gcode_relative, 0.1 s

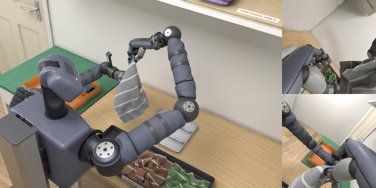R 464 -2 449, -21 27 -94, -19 93 31, 0, tips 13 36 125, 17 50 125, 6 45 63, -10 43 55, -22 42 50. L 548 69 238, -68 -73 4, -73 68 -1, 52, tips 15 -13 124, 21 -80 126, 4 -80 125, -12 -81 122, -28 -83 109. Camera -437 -707 1183, 64 45 -62, 61 -79 5

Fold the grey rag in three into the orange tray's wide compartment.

T1 G91 G1 X-1.3 Y-0.5 Z-2.9 A0.2 B-0.7 C1.6 S0.0
T2 G91 G1 X0.9 Y-3.6 Z4.4 A0.6 B-0.4 C-0.9 S51.8
